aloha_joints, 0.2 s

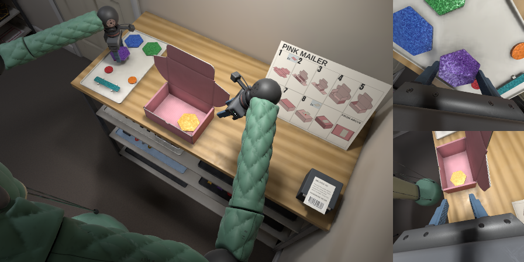R joints 28 53 -24 96 91 -90 -65, 741 -410 228, -3 57 -82, 100 -2 -6, 50. L joints 40 27 -44 79 44 -95 -26, 861 232 48, 0 1 -100, -84 -54 -1, 86. Torso joints 915. Base. Camera 216 -646 1095, 40 28 -87, 54 -84 -2
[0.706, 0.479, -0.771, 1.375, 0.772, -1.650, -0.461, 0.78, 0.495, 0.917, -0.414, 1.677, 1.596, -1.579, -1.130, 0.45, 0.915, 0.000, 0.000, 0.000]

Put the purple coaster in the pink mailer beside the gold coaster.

[0.691, 0.465, -0.775, 1.469, 0.771, -1.706, -0.393, 0.71, 0.495, 0.917, -0.414, 1.676, 1.597, -1.579, -1.131, 0.45, 0.915, 0.000, 0.000, 0.000]
